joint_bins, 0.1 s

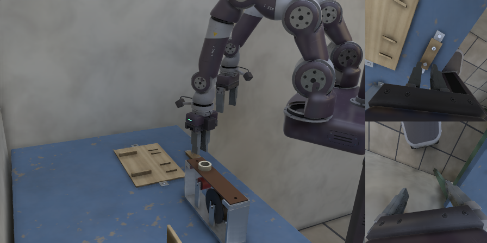R joints -26 32 14 103 0 31 26, 413 -18 106, 0 0 -100, 0 100 0, 94. L joints 14 19 39 109 -2 14 151, 356 266 50, 1 1 -100, -28 -96 -1, 25. Torso joints 718. Base. Camera -167 1170 550, 51 -78 -37, -83 -56 3

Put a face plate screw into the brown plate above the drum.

128 128 128 128 128 128 128 255 129 132 130 126 127 124 128 68 128 128 128 128
